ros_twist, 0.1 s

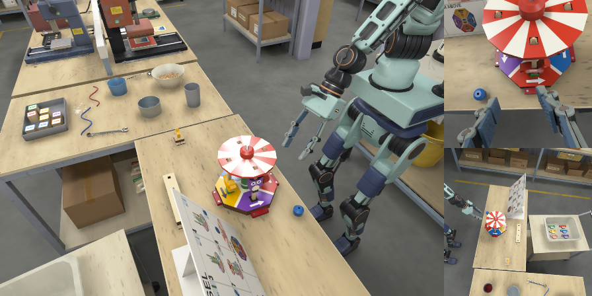R 500 122 161, 51 10 -86, 20 -98 0, 58. Base. Camera 921 620 743, -25 -69 -68, -93 37 -3

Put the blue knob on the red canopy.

twist: {linear: {x: -0.026, y: 0.114, z: -0.110}, angular: {x: -0.06, y: 0.58, z: -0.08}}
gripper: {position: 0.058}
cmd_vel: {linear: {x: 0.000, y: 0.000}, angular: {z: 0.00}}
